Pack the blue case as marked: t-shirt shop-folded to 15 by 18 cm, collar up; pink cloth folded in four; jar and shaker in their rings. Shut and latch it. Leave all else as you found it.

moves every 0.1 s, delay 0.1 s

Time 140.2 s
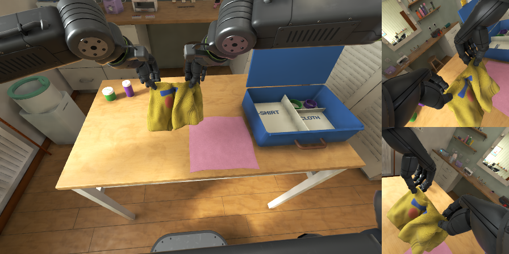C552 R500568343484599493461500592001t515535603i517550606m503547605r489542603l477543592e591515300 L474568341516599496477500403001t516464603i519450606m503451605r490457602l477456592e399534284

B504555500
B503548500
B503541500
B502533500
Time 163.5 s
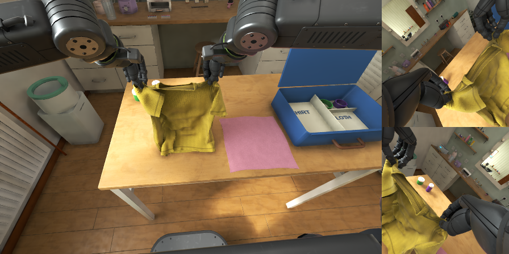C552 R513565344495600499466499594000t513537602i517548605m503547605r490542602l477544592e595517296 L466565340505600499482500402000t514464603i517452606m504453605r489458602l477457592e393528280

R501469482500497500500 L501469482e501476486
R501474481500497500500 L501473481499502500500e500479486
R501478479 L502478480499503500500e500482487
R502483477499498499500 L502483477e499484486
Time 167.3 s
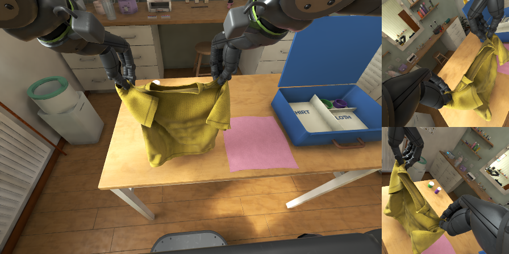C552 R515548320496600495458503591000t513537602i517548605m503547605r490542602l477544592e601508284 L468548316504600496474497403000t514464603i517452606m504454605r489458602l477457592e391510264

R507501490 L507502490
R510503488 L510503487
R511504486499499499500 L511504486499501500500
R512505487498498499500 L512506486498502500500
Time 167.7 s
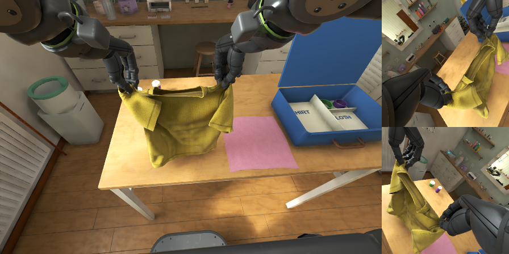C552 R517549317497600494457504590000t513537602i517548605m503547605r490542602l477544592e603509282 L470549313503600495474496404000t514464603i517452606m504454605r489458602l477457592e392509264

R511507488 L511507488
R508509493 L508509493498501501500
R505511498499500500500 L504511499
R501514508499502500500 L499514508499499500500
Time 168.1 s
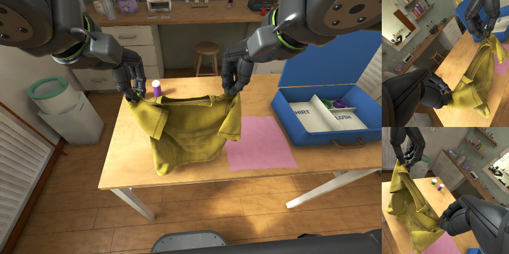C552 R521551314498600493455506589000t513537602i517548605m503547605r490542602l477544592e606512280 L474551310503600493472494404000t514464603i517452606m504454605r489458602l477457592e393508266

R497516516499503499500 L496516517499497500500
R495518524499504499500e490500514 L494518524500496500500e503506511
R494519528500504500500 L494519528500496500500e504506512
R494520527 L494520527501496500500
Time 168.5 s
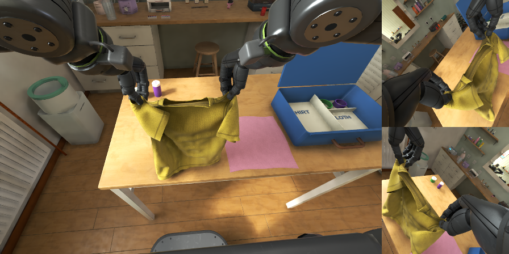C552 R521556318498600491458507590000t513537602i517548605m503546605r490542602l477544592e605513283 L473557315503600491474493404000t514464603i517452606m504454605r489458602l477457592e394510269

R495520525501503500500 L495520525501497500500
R495520523501503500500 L495520523500497500500
R495520522500503500500 L495520522500497500500
R495521521500503500500 L495521521
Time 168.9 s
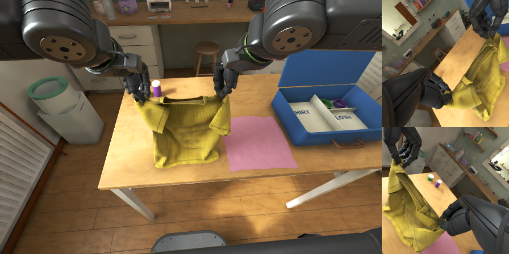C552 R519563327498600491461507592000t513537602i517548605m503546605r490542602l477544592e602515288 L471563323503600491478492403000t514464603i517452606m504454605r489458602l477457592e395513273

R495521521 L495521521500498500500
R496522521500502500500 L495522520500498500500
R496521520500502500500e489506513 L495522520500498500500
R496521520500503500500 L495522520500497500500e505508511
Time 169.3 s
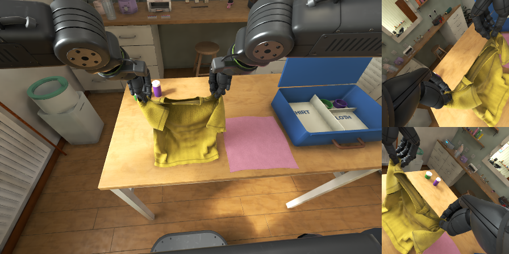C552 R517571335498600490464508593000t513537602i517548605m503546605r490542602l477544592e598517293 L470571331504600491481492402000t514464603i517452606m504454605r489458602l477457592e396516277

R496522520 L495521520
R496522520500502500500 L496521520500497500500
R496522520500502500500 L496522520
R497521520 L497522520
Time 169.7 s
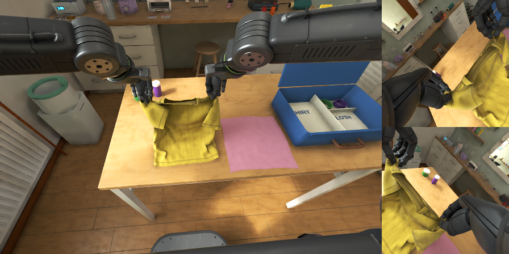C552 R515578342498599490466509594000t513537602i517548605m503546605r490542602l477544592e594520297 L468578338504599490483491402000t514464603i517452606m504454605r489458602l477457592e398519280

R497522520 L496522520500499500500
R497522520500501500500 L497522519500499500500
R497522520 L497522519
R497522520500502500500 L497522520501499500500
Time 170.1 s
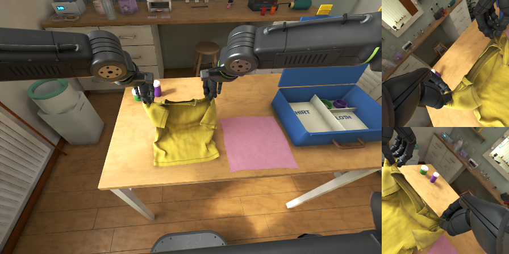C552 R514586349498599489468509594000t513537602i517548605m503546605r490542602l477544592e591524302 L467586345504599490485490402000t514464603i517452606m504454605r489458602l477457592e400523284

R497522520e486510512 L496522520500498501500e510510512
R497522520 L496522520
R497522520501501500500 L497522520
R498522519 L497522520
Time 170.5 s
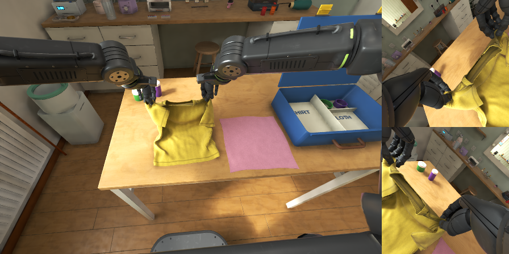C552 R513593356498599489469510595000t513537602i517548605m503546605r490542602l477544592e587527305 L465594352503599489486490401000t514464603i517452606m504454605r489458602l477457592e403527288

R498522520500501500500 L497521520500499500500
R497521520500501500500 L497521520
R497521520 L497521520
R497521520500501500500 L497521521500499500500
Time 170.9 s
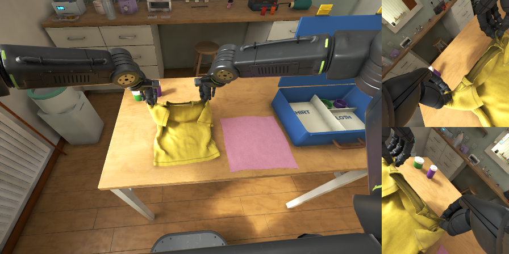C552 R512601363498599488470511595000t513537602i517548605m503546605r490542602l477544592e582532309 L464601359503599488487489401000t514464603i518452606m504453605r489458602l477457592e406532292

R498521521 L498521521
R498521521 L498521521500499500500e515516512
R499521522499500499500 L498521521e517514512
R498520522 L498520522500500500500e518516512
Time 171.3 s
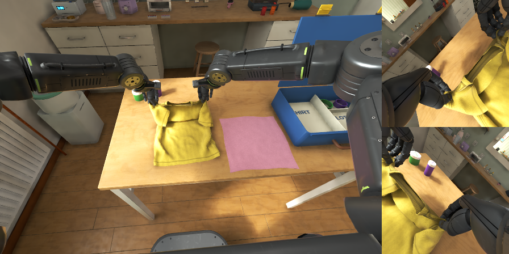C552 R511608371498599488471511595000t513537602i517548605m503546605r490542602l477544592e578538312 L463609367504599488488488401000t514464603i518452606m504453605r489458602l477457592e410537296

R499520522 L498520522499500500500
R499520522500500500500 L498520522
R499520521499500500500 L499520521
R499519521 L499519521500500501500
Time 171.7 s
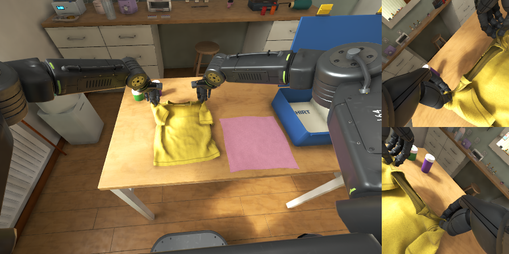C552 R510615378499599486471513595000t513537602i517548605m503546605r490542602l477544592e571544314 L463616374504599486488487402000t514464603i518452606m504453605r489458602l477457592e416543300

R499518520 L499518520
R499517518 L499516518
R499515516 L499515516500500500500
R499513513 L499512514
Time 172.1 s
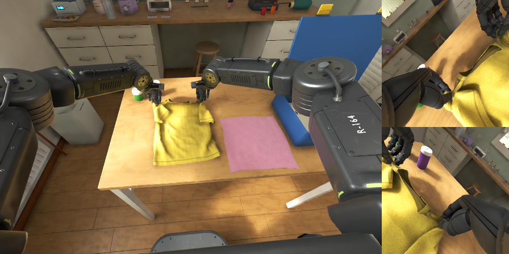C552 R510622385499599485470514594000t513537602i517548605m503546604r490542602l477544592e565551316 L462622381503599485488486402000t514464603i518452606m504454605r489458602l477457592e422550303

R499511511 L498511512
R500508509 L499509509
R499507507 L500507506
R500505505 L500505504
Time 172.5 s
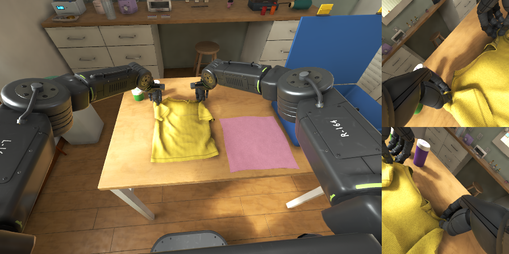C552 R509626390499599485470514594000t513537602i517548605m503546604r490542602l477544592e559556316 L462626386503599485488485402000t514464603i518452606m504454605r489458602l477457592e427556304

L500503503
R500501501
hold
hold
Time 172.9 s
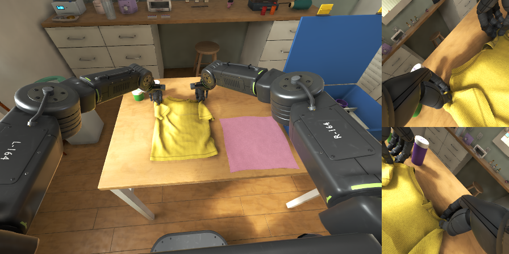C552 R509628392499599485471514595000t513537602i517548605m503546604r490542602l477544592e557559316 L462628388503599485488486402000t514464603i518452606m504454605r489458602l477457592e430558305

hold
hold
hold
L499498498
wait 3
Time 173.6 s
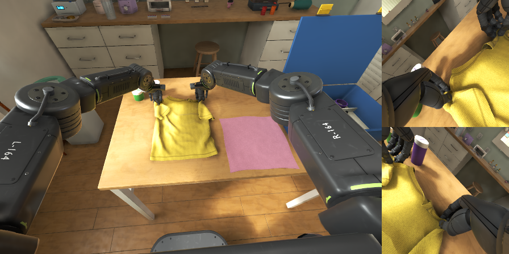C552 R509628392499599485471514595000t513537602i517548605m503546604r490542602l477544592e557559316 L461628388503599485488486402000t514464603i518452606m504453605r489458602l477457592e430558305

hold
R501499498502501500500t501510496i500491497m501497499 L500499498503499500500t501488496i499511496
R501499498504502501500t500503499i500495499m501499500r500503500l499503500e502495501 L500500498505498500500t500496499i500506498m500501500r500496500l500496500
R501500499506503501500t499496502i501500500m500502501r500507500l500504499 L499500498507498500500t499504501i500501499m500498501r500493500l498492500
R501500499507503502500t499492502i500503500m500504500r500508500l500508500 L500500498507498499500t499507501i500499499m500497500r500492500l500493500
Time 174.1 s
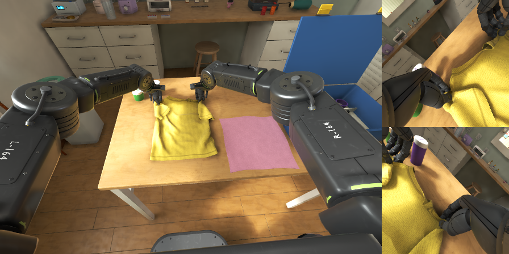C552 R509628392498599487471512595000t513536603i517548605m504547605r490543602l477544592e557558316 L461628388503599488489488401000t514464603i517452606m504453605r489458602l477456592e428557304

R501500499507503502500t499491501i500504500m500505500r500507500 L500500499507498499500t499509501i500496499m500495500r500493500l500495500
R500500498507502502500t500495500i500503500m500502500r500503500l500504500 L500500499507497499500t499506501i500497500m500498500r500497500l501497500
R500500498507502501500t500496500i500503500m500503500r500504500l500504500 L500500499507497499500t500505500i500496500m500497500r500496500l500496500
R500500498507502501500 L500500498507497499500i500497500m500497500l500496500e497495499
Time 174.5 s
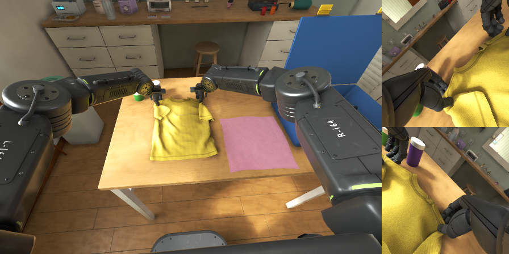C552 R509628393496600495474504597010t512528604i517551605m504551605r490551602l477552592e560556316 L461628389504600496491496400010t512472604i518449605m504449605r489449602l477448592e426556304

R500500499507503502500t500496500i500504500m500504500r500504500l500504500 L500500498507498499500t500503500i500496500m500496500r500496500l500496500
R500500499507503502500 L500500498507498500500
R500501499506502502500t500496500i500504500m500504500r500503500l500504500 L500500499507498500500t500503500i500497500m500497500r500497500l500497500
R500500498506502502500i500502500 L501500499506498499500
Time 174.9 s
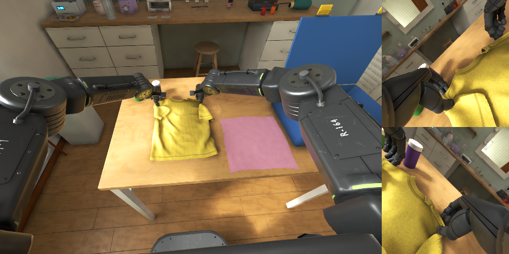C552 R509629393494600503477495597017t512525604i518554605m503554605r490555602l477556592e562554316 L461629389505600504494505400018t512476604i518445605m503445605r489445602l477444592e424554304

R500500499505502502500 L500500499505498499500
R500499499505502501500 L500500499505498500500e496509498
R501499500506502501500 L500499499506498500500
R500498500507502501500e501503500 L500498500507498500500
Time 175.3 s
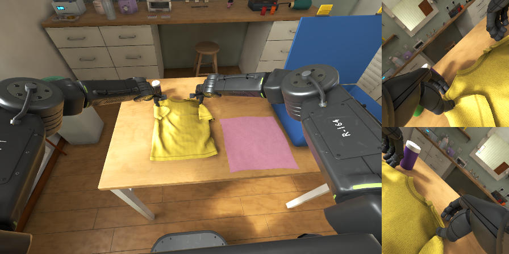C552 R509629394492599510480489597022t512522604i518556605m503557605r490557602l477559592e563555316 L461629389505599511497511401022t512478604i518444605m503443605r489443602l476442592e423555303

R500496499507501501500 L500496500507499500500
R500492498506500501500t500499500i500501500r500501500 L500492498506500499500t500501500i500499500m500499500r500499500l500499500
R502485496503497501500 L499485496503502500500
R503478495500495500500m500501500l500501500 L498478494500504500500
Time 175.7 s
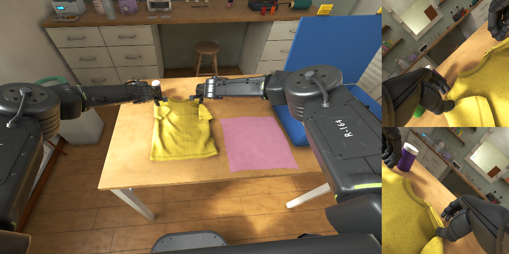C552 R509628394492598517481481596022t512522604i518557605m503557605r490557602l477559592e565555316 L461628390505598519498519402022t512478604i518443605m503443605r489443602l476442592e420556302

R504474493498494500500 L497474492498506500500
R504473491497493499500 L497474490497508500500
R506476489497492499500 L497476489497509500500e491477495
R506479488497490499500e513484496 L496478488496510501500e492478496
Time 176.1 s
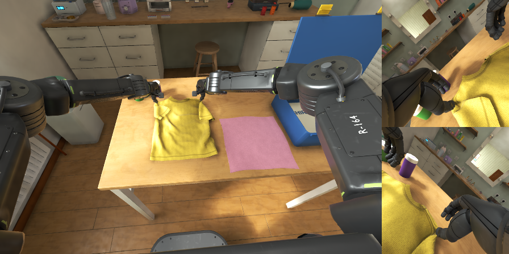C552 R510620392490598516475482595024t512521604i518557605m503558605r490558602l477560592e569549315 L460620388506598517493518402023t512479604i518443605m503442605r489442602l476441592e416551300

R506481487496489499500e513487496 L496480487496511501500e493479496
R505482486496488499500 L497482485496511501500e492482495
R506483485496488498500 L497483484496511501500e491482493
R506484483496488498500 L496484482496512501500
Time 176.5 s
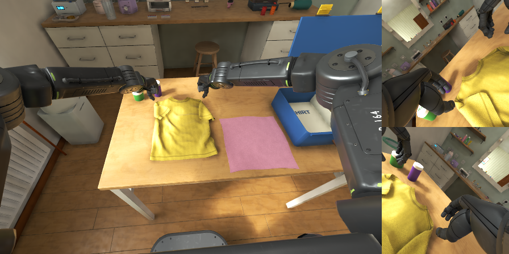C552 R512614389490599511464486592024t512521604i518557605m503558605r490558602l477560592e574543313 L459614384507599513480514403023t512479604i518443605m503442605r489442602l476441592e412543298

R507485481496489498500 L496485481496512501500
R507486480496489498500 L496486480496511501500
R507488480496490499500 L496489480496510501500
R506491482497490499500 L496491480496509501500
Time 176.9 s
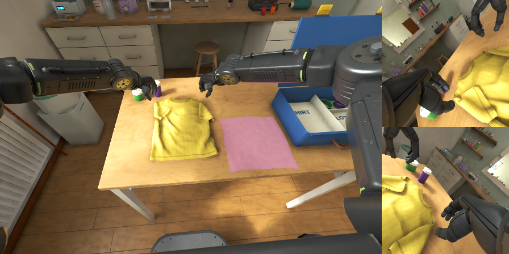C552 R514609383492599506452491587024t512521604i518557605m503558605r490558602l477560592e579539311 L458609378507599507467509406023t512479604i518443605m503442605r489442602l476441592e408539295

R505494486497492499500 L497493484497507500500
R504496489 L498495488498506500500
hold
R501498496
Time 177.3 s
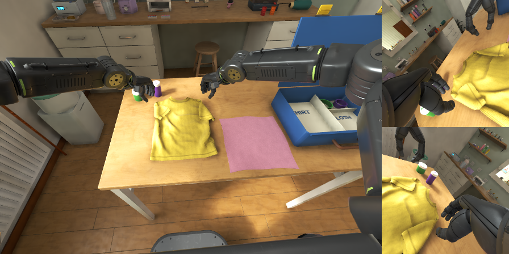C552 R516607378493600502443494582024t512521604i518557605m503558605r490558602l477560592e584538310 L457606373507600503459506409023t512479604i518443605m503442605r489442602l476441592e404538292

R500499498500499500500
hold
hold
R500499498500500500500
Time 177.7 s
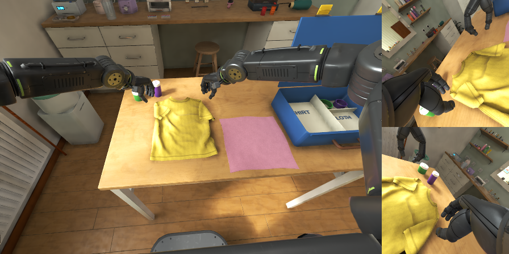C552 R516606378493600501443495582024t512521604i518557605m503558605r490558602l477560592e584538309 L457606372507600503458505410023t512479604i518443605m503442605r489442602l476441592e403538292

R499499498 L500500497
R497500499500499500500 L500500494500502500500
R493501499500498500500 L499501488500504500500
R488502499501497500500 L498502482500507500500
